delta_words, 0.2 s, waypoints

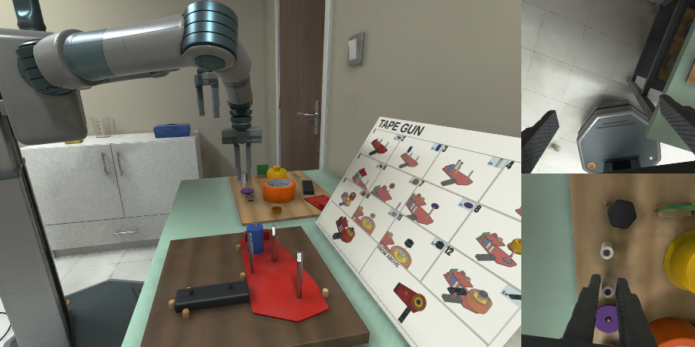R -65 283 882, 0 100 0, 100 0 3, 20. L -227 94 1189, 0 100 0, 60 0 -80, 128. Base. Camera 334, -1 30 95, 100 3 0

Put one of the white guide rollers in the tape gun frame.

R right 0 tipaway 0 close 11 L right 0 B500500500
